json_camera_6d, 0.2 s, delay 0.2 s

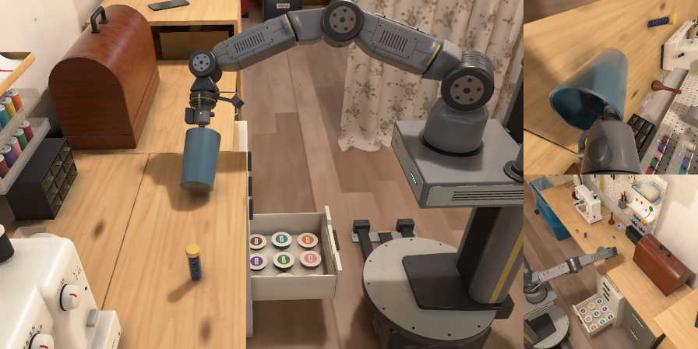R -151 -73 1122, -5 99 -13, -7 -14 -99, 40. Base. Camera 1470, -1 -80 -60
{"arm": {"position": [-0.151, -0.073, 1.122], "rotation": [0.997, 0.042, -0.072, -0.065, -0.137, -0.988], "gripper": 0.040}, "base": [0.000, 0.000, 0.000]}

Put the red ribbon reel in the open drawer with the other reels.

{"arm": {"position": [-0.152, -0.073, 1.117], "rotation": [0.997, 0.040, -0.073, -0.069, -0.098, -0.993], "gripper": 0.040}, "base": [0.000, 0.000, 0.000]}
